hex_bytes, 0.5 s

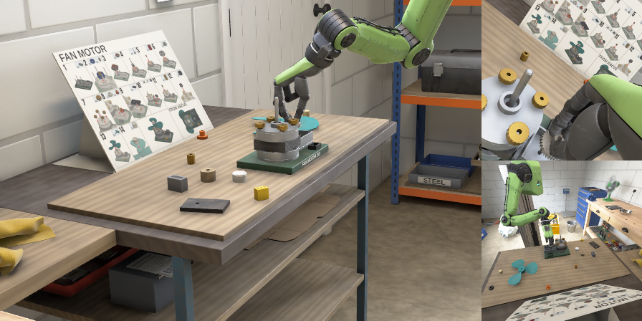R 100 387 1614, 0 100 0, -90 0 44, 5, tips 15 34 124, 24 53 126, 6 55 125, -10 43 56. Base. Camera 491, -1 29 96, 100 4 0

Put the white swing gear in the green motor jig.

8047F88508058057D1FFF800800800800800800800800800800800800800800800
